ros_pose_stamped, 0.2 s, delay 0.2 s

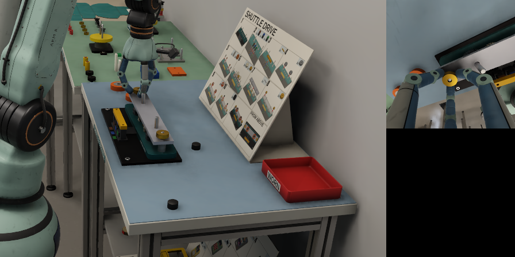R 281 261 70, -1 0 -100, -83 -56 1, 28, tips 0 -23 147, 18 10 147, -19 11 147. Base. Camera -56 -1230 639, 29 87 -40, 96 -29 8
pose: {position: {x: 0.2809, y: 0.2605, z: 0.0700}, orientation: {x: 0.884, y: -0.468, z: -0.004, w: 0.003}}
gripper: {position: 0.0276}
thumb: {thumb_x: 0.0000, thumb_y: -0.0233, thumb_z: 0.1469}
index: {index_x: 0.0176, index_y: 0.0100, index_z: 0.1471}
middle: {middle_x: -0.0190, middle_y: 0.0108, middle_z: 0.1471}
base: {forward: 0.0000, left: 0.0000, turn_left: 0.000}

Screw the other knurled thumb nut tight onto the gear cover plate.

pose: {position: {x: 0.2814, y: 0.2609, z: 0.0694}, orientation: {x: 0.854, y: -0.519, z: -0.004, w: 0.003}}
gripper: {position: 0.0084}
thumb: {thumb_x: 0.0000, thumb_y: -0.0036, thumb_z: 0.1387}
index: {index_x: -0.0027, index_y: -0.0011, index_z: 0.1349}
middle: {middle_x: 0.0012, middle_y: -0.0011, middle_z: 0.1351}
